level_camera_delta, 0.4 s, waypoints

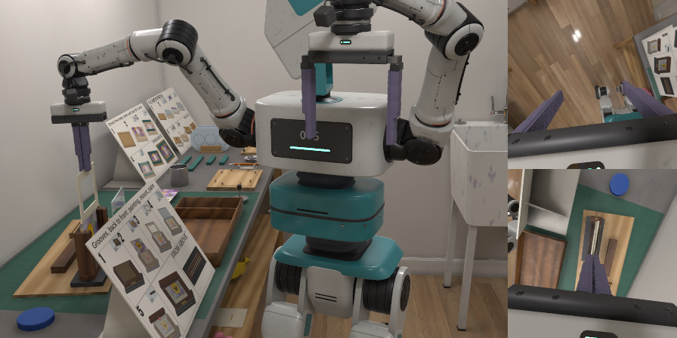R -455 406 1461, 1 100 -5, -100 1 0, 2. L 151 225 951, 0 100 0, -89 0 46, 128. Base. Camera 704, -1 28 96, 100 4 0

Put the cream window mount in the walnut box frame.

R499516501500500500498 L500500499 B500500500
